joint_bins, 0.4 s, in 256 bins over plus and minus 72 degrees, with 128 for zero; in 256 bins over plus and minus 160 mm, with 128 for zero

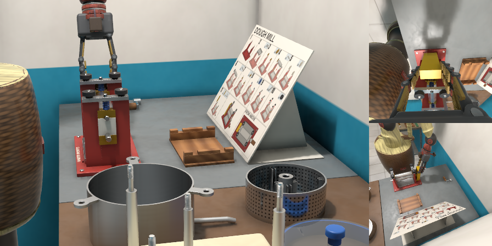R joints -32 0 44 111 -24 40 149, 366 124 151, -3 -33 -94, 99 -11 0, 57. Torso joints 262. Camera 126 -1412 523, 28 91 -30, 95 -30 -1

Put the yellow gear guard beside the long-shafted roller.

136 124 128 133 133 119 116 93 128
